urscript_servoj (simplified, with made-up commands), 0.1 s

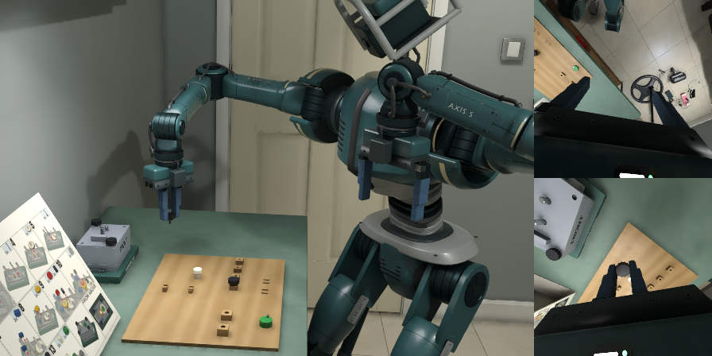R joints 104 65 -113 109 92 -78 -55, 426 -316 138, 0 1 -100, -99 -13 -1, 22. L joints 110 66 -79 130 115 -107 68, 308 249 314, 0 0 -100, 0 100 0, 110. Torso joints 362. Base. Camera 1094 943 671, -58 -76 -30, -80 59 3
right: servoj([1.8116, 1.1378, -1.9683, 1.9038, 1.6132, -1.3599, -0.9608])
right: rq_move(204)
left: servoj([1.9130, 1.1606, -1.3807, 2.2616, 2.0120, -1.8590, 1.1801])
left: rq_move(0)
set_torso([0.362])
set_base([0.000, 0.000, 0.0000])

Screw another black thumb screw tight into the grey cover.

right: servoj([1.7880, 1.1601, -1.9419, 1.7771, 1.6217, -1.3772, -1.5158])
right: rq_move(255)
set_base([0.000, 0.000, 0.0001])
